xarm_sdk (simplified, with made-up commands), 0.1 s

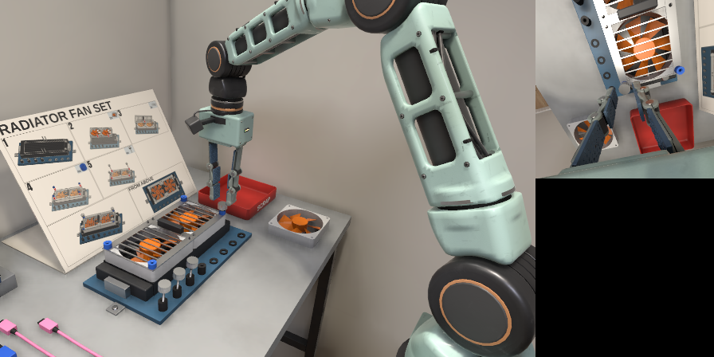R 547 -124 120, 0 0 -100, 99 15 0, 29. Base. Camera 54 441 505, 51 -75 -42, -80 -59 9
arm.set_servo_cartesian([547.4, -124.3, 119.9, -179.9, 0.1, 98.7])
arm.set_gripper_position(182)
base.move(0.0, 0.0, 0.0)

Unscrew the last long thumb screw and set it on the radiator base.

arm.set_servo_cartesian([547.2, -124.4, 115.9, -180.1, -0.1, 72.2])
